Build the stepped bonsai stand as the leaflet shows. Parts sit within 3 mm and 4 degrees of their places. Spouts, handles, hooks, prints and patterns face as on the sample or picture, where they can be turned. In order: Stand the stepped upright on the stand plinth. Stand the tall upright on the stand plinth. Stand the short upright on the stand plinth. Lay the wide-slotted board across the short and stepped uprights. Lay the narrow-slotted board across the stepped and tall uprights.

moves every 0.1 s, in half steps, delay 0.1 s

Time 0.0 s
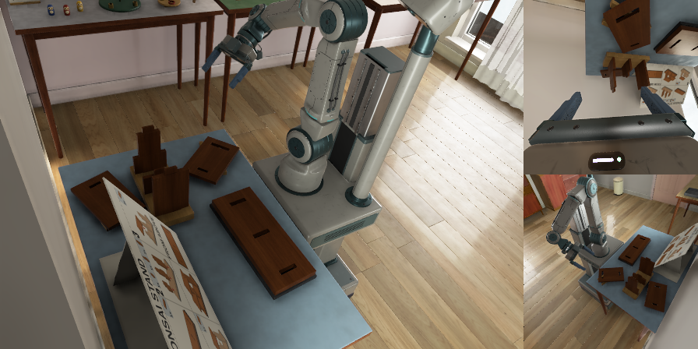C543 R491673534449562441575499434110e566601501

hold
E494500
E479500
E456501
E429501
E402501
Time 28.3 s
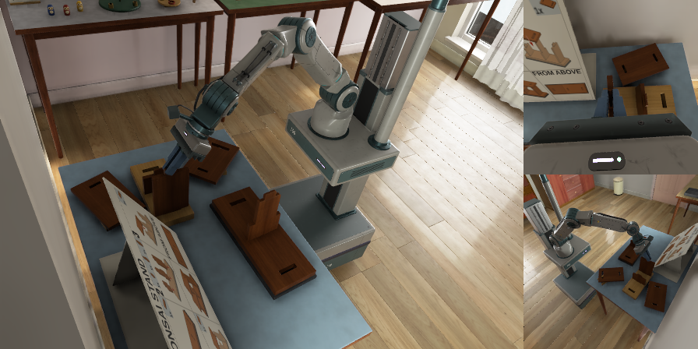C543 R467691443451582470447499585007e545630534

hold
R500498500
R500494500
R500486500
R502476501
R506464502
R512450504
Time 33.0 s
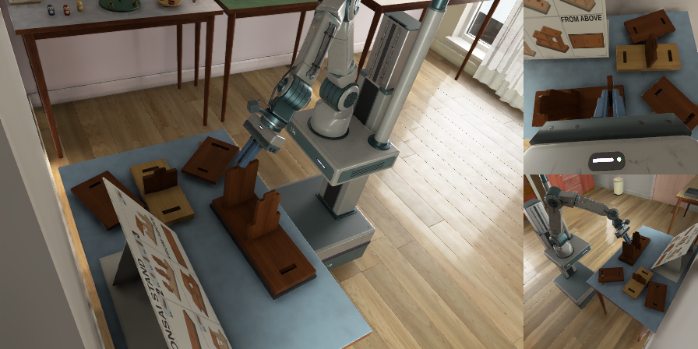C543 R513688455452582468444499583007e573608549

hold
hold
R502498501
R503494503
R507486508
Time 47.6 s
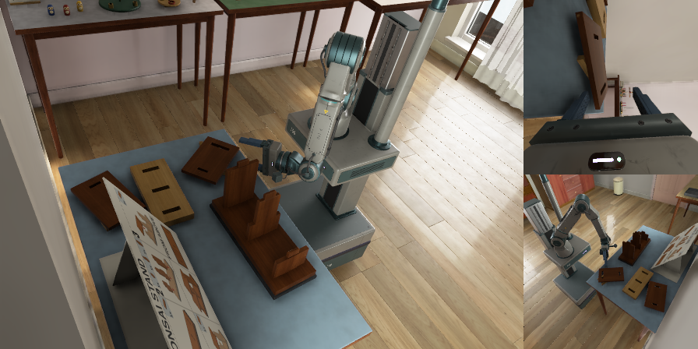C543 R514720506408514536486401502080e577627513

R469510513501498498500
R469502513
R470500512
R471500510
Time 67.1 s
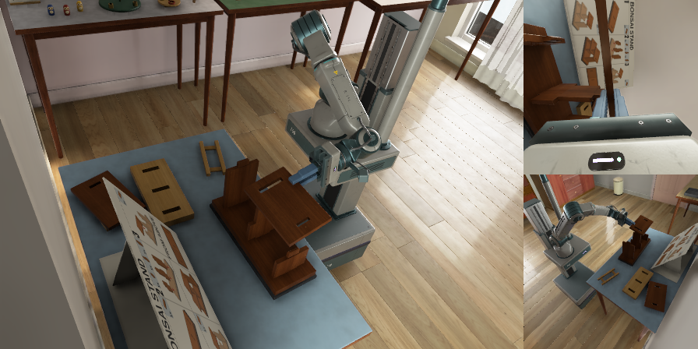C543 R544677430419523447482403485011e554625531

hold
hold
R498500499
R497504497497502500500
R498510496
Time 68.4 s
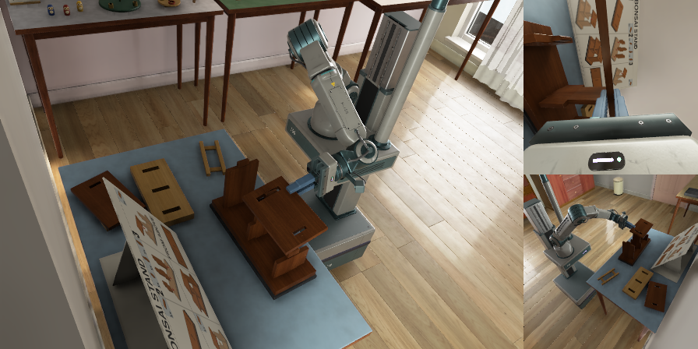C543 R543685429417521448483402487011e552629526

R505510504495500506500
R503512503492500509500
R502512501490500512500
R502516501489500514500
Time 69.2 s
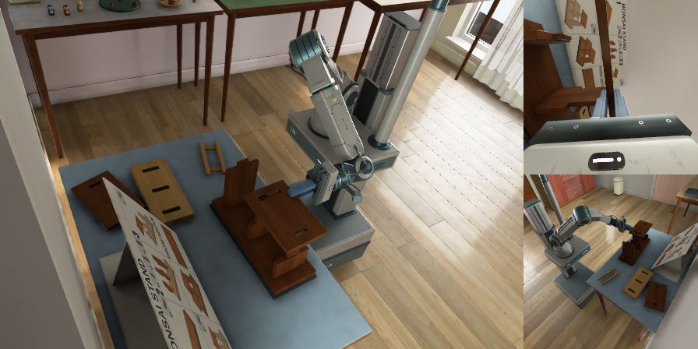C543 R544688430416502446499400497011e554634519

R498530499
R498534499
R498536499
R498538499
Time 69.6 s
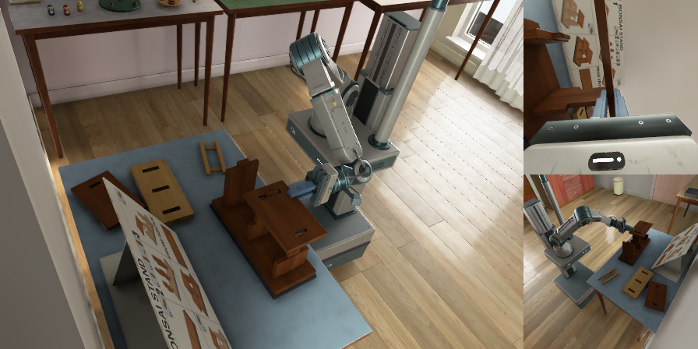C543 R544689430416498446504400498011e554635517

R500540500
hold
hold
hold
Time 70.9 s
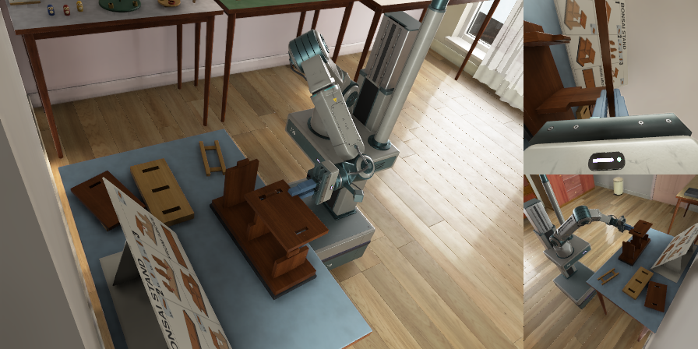C543 R545688430416503447497400498011e554634520

hold
R500500500499500502500
R499502502
R499504502499500504500
R500504503
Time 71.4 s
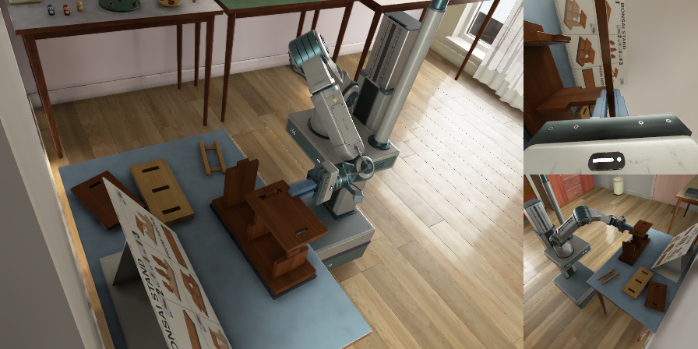C543 R545688430415503447498400498011e554634519

R502508501500498503500
R502508501
R499512502
R500516500500500497500
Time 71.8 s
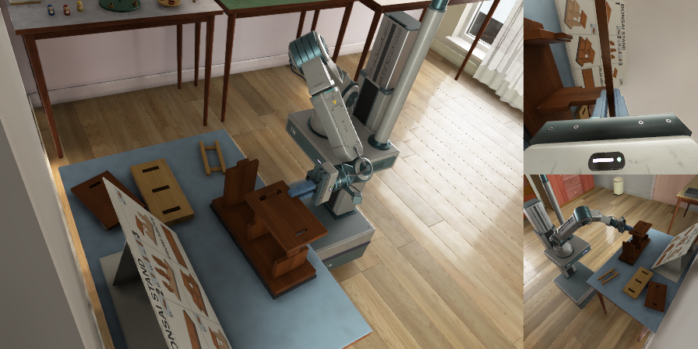C543 R545689431416501446500400498011e554634519

R500520500499500494500
R500522500502500491500
R500522500
R500524500504502488500
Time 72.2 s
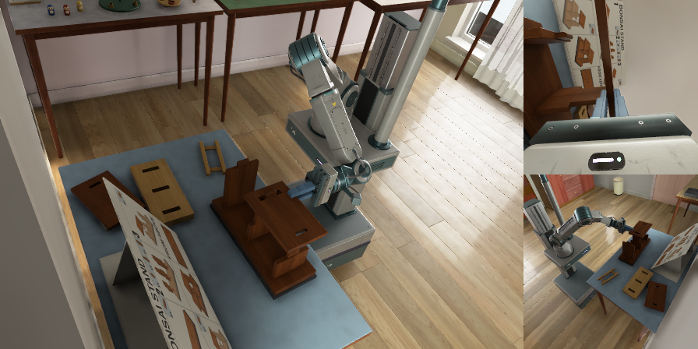C543 R545690431416499446502400499011e553635518

hold
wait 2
R498518499
hold
R496518499
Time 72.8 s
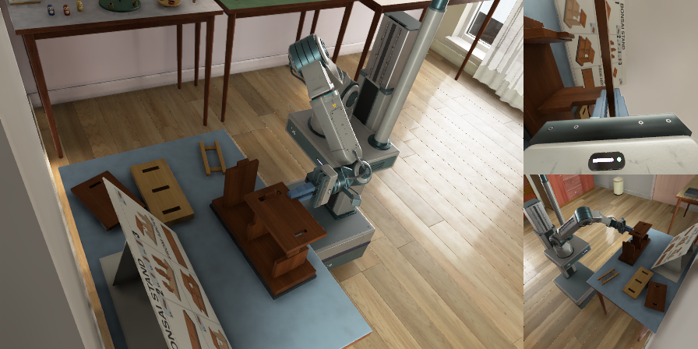C543 R545691431416499446502400499011e554636517

R494518498
hold
R497520497
hold
R498520499
hold
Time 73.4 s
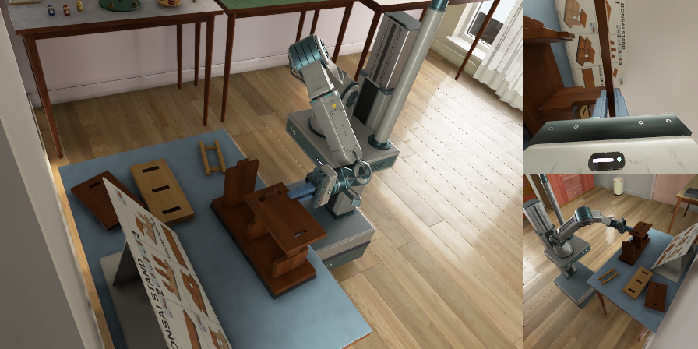C543 R545691431415499447502400499011e554636517

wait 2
R498522499503498487500
R498526499505500484500
R498530499
R498532499506500487500
R498536499
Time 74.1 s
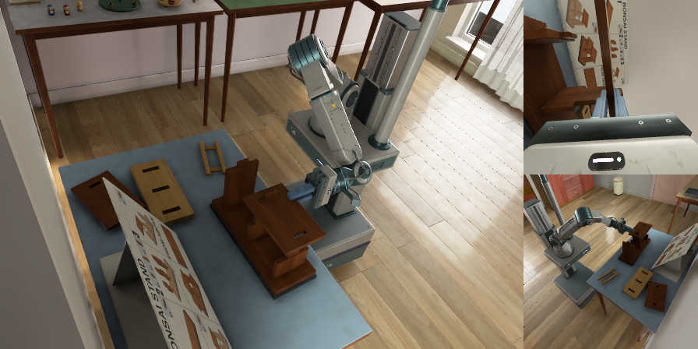C543 R545692431415502447499400498011e553636517

R498536499
R497532497504500488500e484512500
R498528499
hold
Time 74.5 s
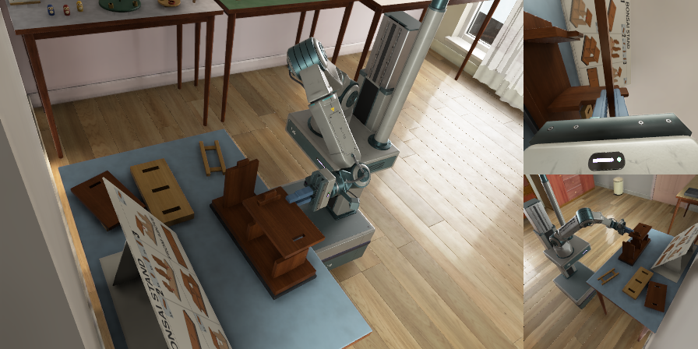C543 R545695431415502447499400498011e553638516

hold
hold
R498524499
R498530499
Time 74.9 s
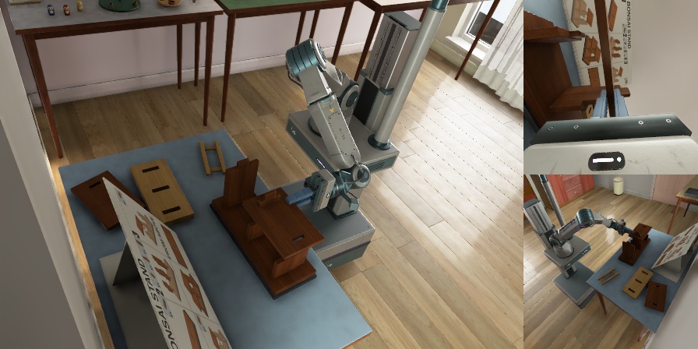C543 R545696431415503447499400498011e552639515

R497536497
R497542497504500488500
R498544499
R498546499e498508493
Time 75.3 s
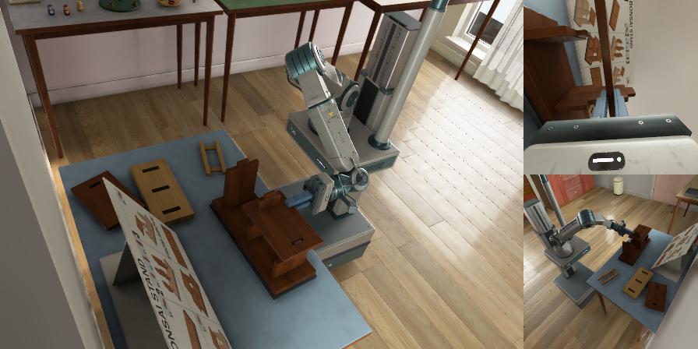C543 R545699431415503447498400497011e552640514

R497544497e503504493
R497542497504500488500e505502494
R497540497e501504496
R497538497e494508498
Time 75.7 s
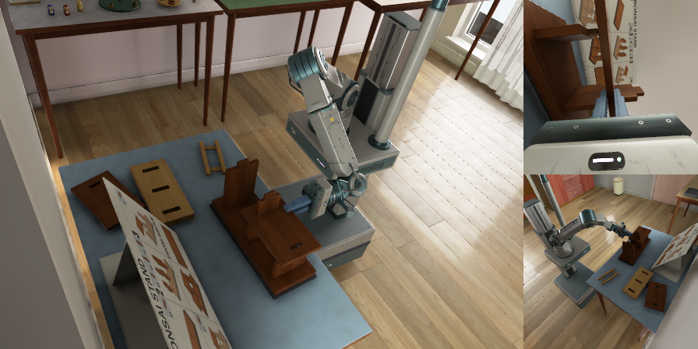C543 R545704431415503447498400497011e554642511

R498536499
R498534499
R498530499
R497528497
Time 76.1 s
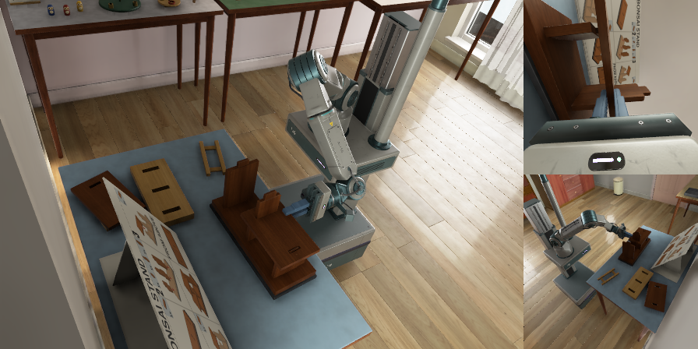C543 R545708431415504447497400497011e554643510

hold
hold
hold
R497514500509500495540
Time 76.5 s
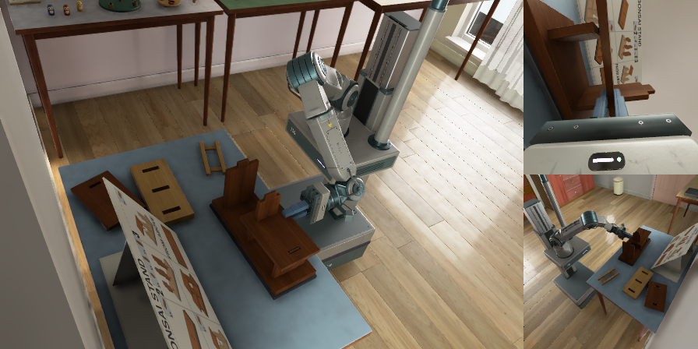C543 R545709431415504447495400499011e553645509

R497514500509500495540
R498504499507500495540
R500498500504500498532
R500500500
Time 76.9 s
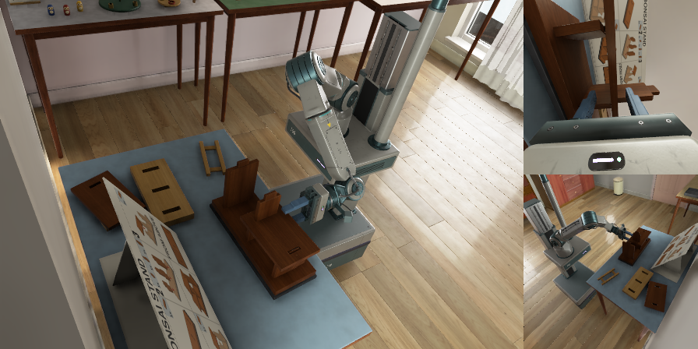C543 R544711430416508447493400495070e553644510

hold
R503502503
R506500505e510494498
R515500510498500499500e524484496
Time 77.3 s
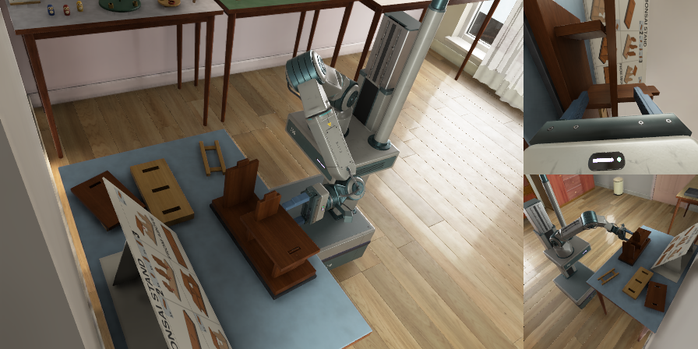C543 R545711431416509447493400495083e553644510

R526498516e529480495
R531496519495500493500
R531490519488502483500
R523482516478504470500
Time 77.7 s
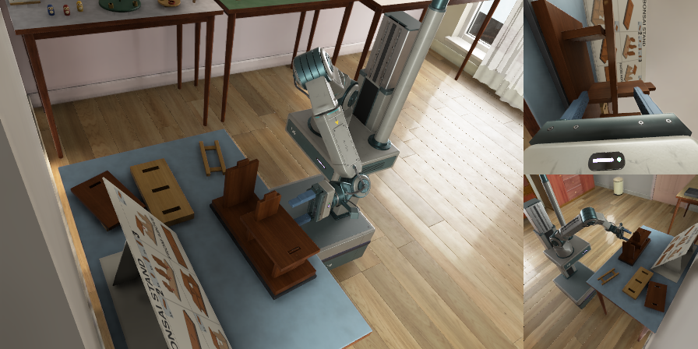C543 R550710434416510447490401497083e557641510

R512472510470508458500
R503466505462512449500e469480542
R500462503458516443500e464482545
R500460500458518441500e464486545
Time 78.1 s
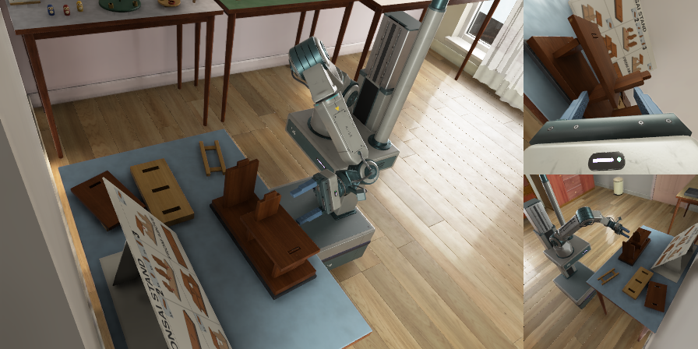C543 R552704436417524449462410520083e554637515

R500458500458522441500e468488543
R498462496458524441500e468496536
R498466490458528443500e470504527
R495474478461530443500e471516510
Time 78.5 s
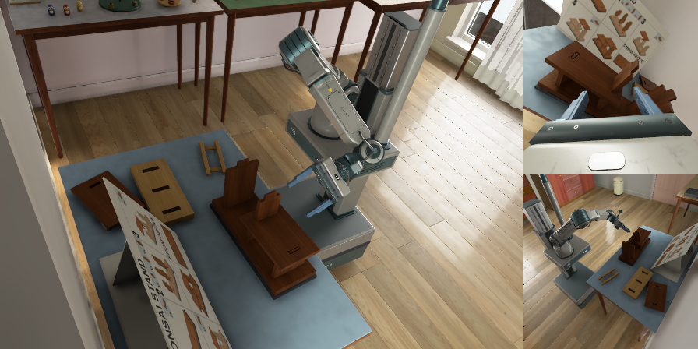C543 R552696435423542452436442551083e547635524

R492486463463534444500e475530493
R489496447466534447500e479538478
R486504440471532453500e487544469
R489504450478526464500
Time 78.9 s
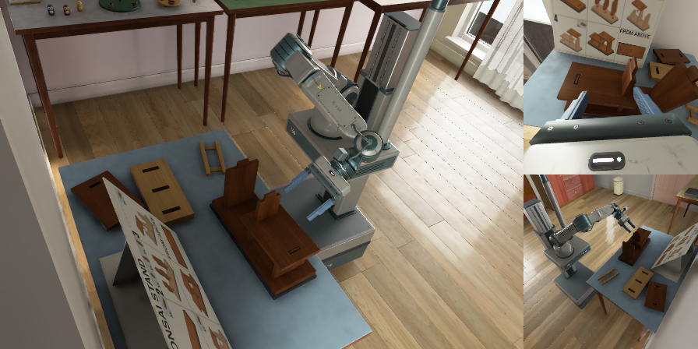C543 R550694427431558457438483576083e542640524

R492504465485518477500
R495502481490510487500
hold
hold
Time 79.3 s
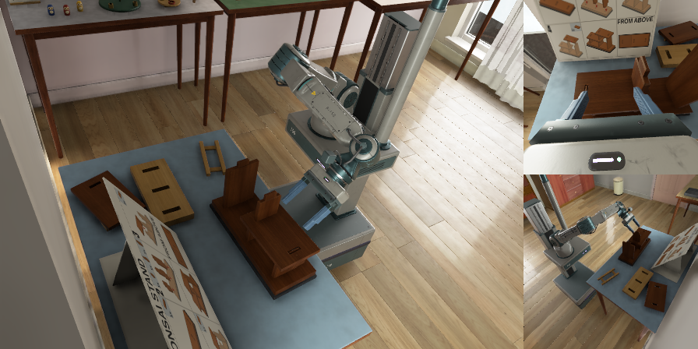C543 R549695420436564459446500584083e542645519

hold
hold
R500500500
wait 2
R497504497
R492508494
R484516487
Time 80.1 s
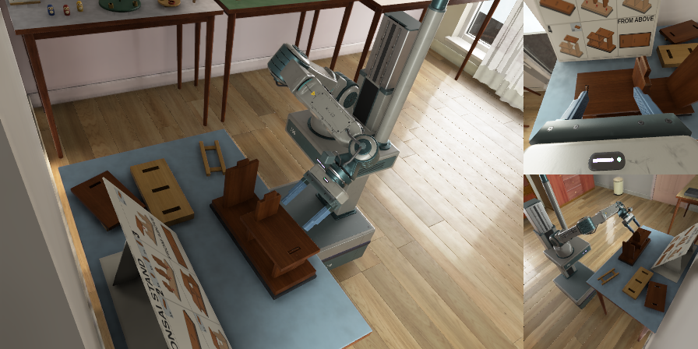C543 R548695420436564458446500584083e541645519

R478522485503498500500
R472528480
R471530479503498500500e489526488
R474532482e489528488
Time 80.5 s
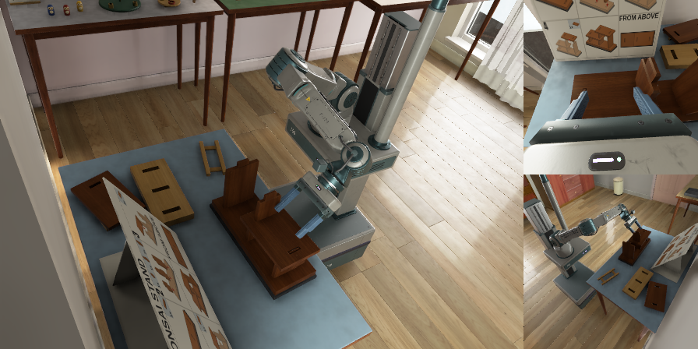C543 R544700417436565459445499584083e540648518

R478530485
R486526492
R491522495
R493526499
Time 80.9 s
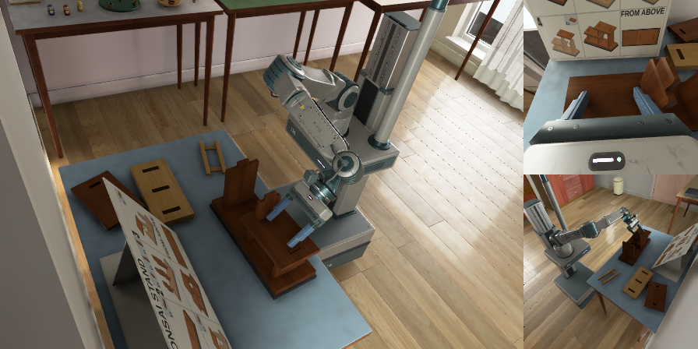C543 R540705414436565459445499583083e539652516

R494534501
R496540499
R494538501
R494542501
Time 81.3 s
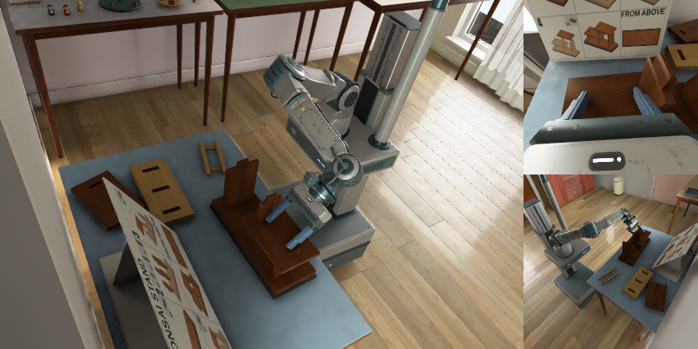C543 R540706414435563458445499583083e539653515

R494544501
R494544501505500494500
hold
R494538501
R494534501
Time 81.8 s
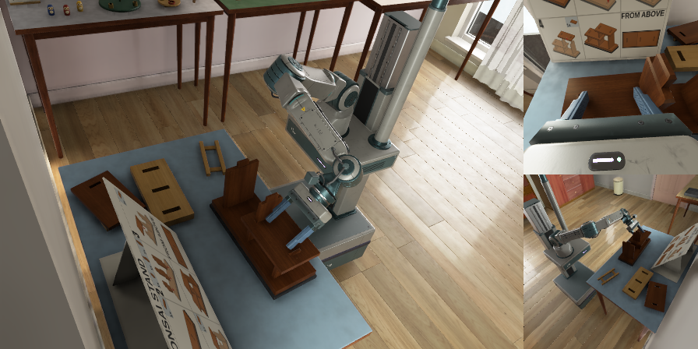C543 R540706414434562457445499583083e539653515

R496530502
R496524502
hold
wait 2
R493526502
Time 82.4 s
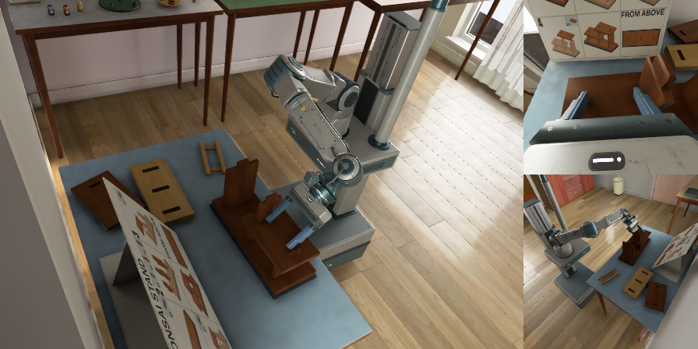C543 R540706414435563458445499583083e539653515

Re489516501
R491528505
R489530507
hold
R491530505
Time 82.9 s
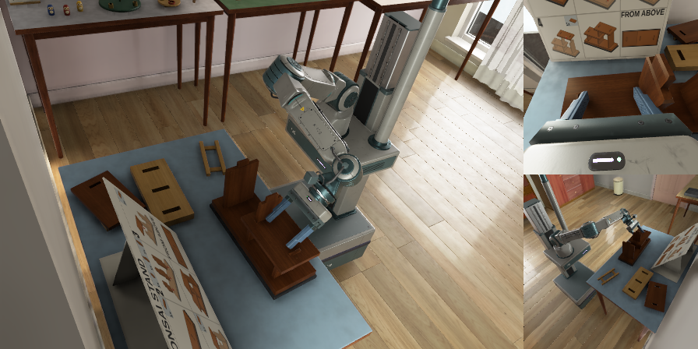C543 R540706414435563458445499583083e538653515

hold
hold
R497528500
hold
R497526500
R499524502
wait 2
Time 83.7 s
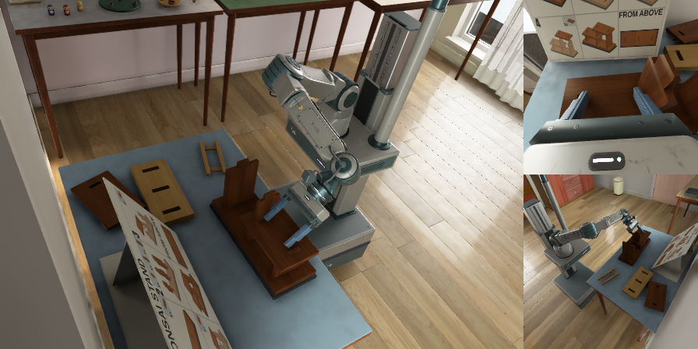C543 R539706415435563458445499583083e538653516

hold
R497520500
R499514502
R505502504
R512488510
R526468518
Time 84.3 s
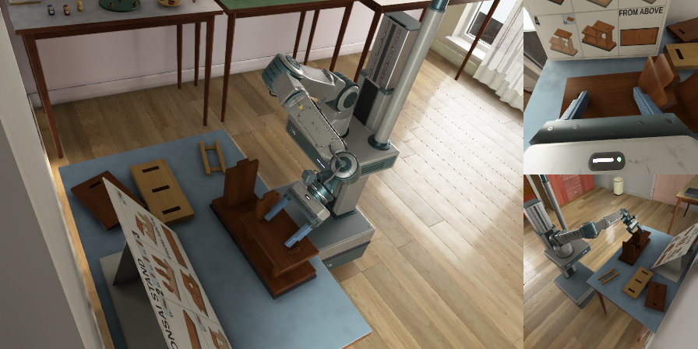C543 R539706415436565459445499583083e538652517

R537448527e509468515
R545440536502498501500e511464519
R546440545504496501500e510458526
R535436559509490505500e506450543
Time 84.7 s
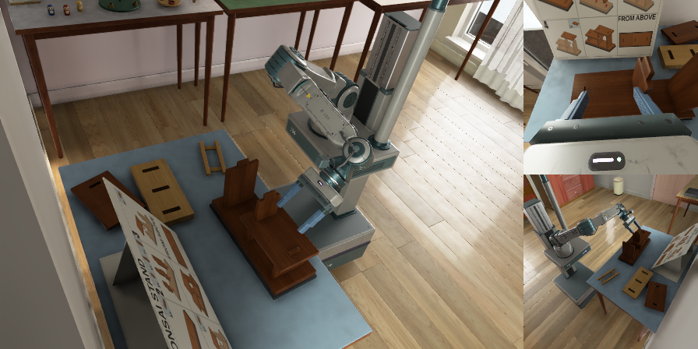C543 R547696421436565459444498583083e540647519

R514430572515484510500e497444564
R488428588523476516500e487442590
R468428597529468518500e479444609
R448434597535462523500e473456620
